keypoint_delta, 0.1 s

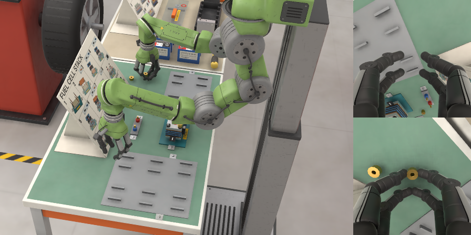R -63 1283 1664, 0 100 0, 86 0 52, 14, tips 18 -14 146, 18 16 146, -18 5 143, -18 -6 143. L -151 1188 1128, -3 100 -1, -83 -2 56, 28, tips 18 22 147, 18 -22 147, -18 -22 147, -18 22 146. Base. Camera 1296, 3 67 74, 100 -5 0

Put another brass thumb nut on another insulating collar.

R503483494511499504487499490t500513494i500480492m500492496r500508496 L500500500t500500501i500500500m500500500r500500500 B500500500
